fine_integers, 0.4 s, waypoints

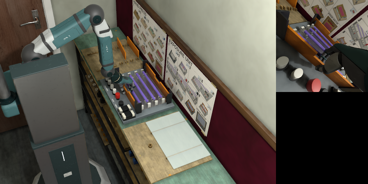R 68 -467 877, -2 0 -100, 1 -100 0, 15, tips 16 32 125, 24 63 125, 7 61 125. Base. Camera -1279 75 2225, 66 -31 -68, -42 -91 0
6773,-46742,87659,-31395,-101,240,1531,1573,3174,12491,2374,6293,12478,699,6116,12475,0,0,0

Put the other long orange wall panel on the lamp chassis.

6758,-46760,88165,-31399,-81,271,1826,1568,3035,12414,2372,6309,12503,651,6373,12542,21,0,10
